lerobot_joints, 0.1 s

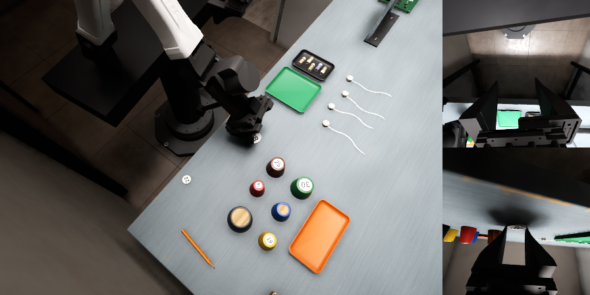R joints 4 25 126 -17 91 0, 508 -267 14, 72 4 -69, -7 100 0, 37. L joints 52 27 86 65 91 51, 265 -10 107, 3 -2 -100, 2 100 -2, 75. Camera 605 -557 611, -23 33 -92, 86 52 -3
{"right_j1.pos": 4.4, "right_j2.pos": 25.0, "right_j3.pos": 125.7, "right_j4.pos": -16.9, "right_j5.pos": 90.6, "right_j6.pos": 0.2, "right_grip.pos": 49, "left_j1.pos": 51.7, "left_j2.pos": 27.0, "left_j3.pos": 86.4, "left_j4.pos": 64.5, "left_j5.pos": 90.8, "left_j6.pos": 50.8, "left_grip.pos": 100}

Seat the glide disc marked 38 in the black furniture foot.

{"right_j1.pos": 4.1, "right_j2.pos": 23.4, "right_j3.pos": 125.2, "right_j4.pos": -14.6, "right_j5.pos": 90.5, "right_j6.pos": 0.2, "right_grip.pos": 44, "left_j1.pos": 51.7, "left_j2.pos": 27.0, "left_j3.pos": 86.4, "left_j4.pos": 64.5, "left_j5.pos": 90.8, "left_j6.pos": 50.8, "left_grip.pos": 100}
